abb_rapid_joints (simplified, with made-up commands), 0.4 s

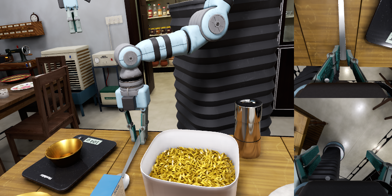R joints 68 0 46 0 -114 0, 552 -212 306, 0 0 -100, 0 -100 0, 120. L joints 25 5 60 4 -85 59, 424 250 18, 0 0 -100, 87 -48 0, 18. Torso joints 502. Camera 514 815 341, -21 -92 -35, -96 26 -11
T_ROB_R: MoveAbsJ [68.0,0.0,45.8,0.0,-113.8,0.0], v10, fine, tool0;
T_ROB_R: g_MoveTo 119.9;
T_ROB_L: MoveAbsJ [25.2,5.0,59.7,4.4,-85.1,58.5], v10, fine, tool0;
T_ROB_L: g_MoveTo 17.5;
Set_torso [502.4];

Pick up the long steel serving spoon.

T_ROB_R: MoveAbsJ [67.7,0.0,46.6,0.0,-114.2,0.0], v10, fine, tool0;
T_ROB_R: g_MoveTo 120.0;
T_ROB_L: MoveAbsJ [14.8,5.4,75.9,5.2,-90.8,54.4], v200, fine, tool0;
T_ROB_L: g_MoveTo 12.8;
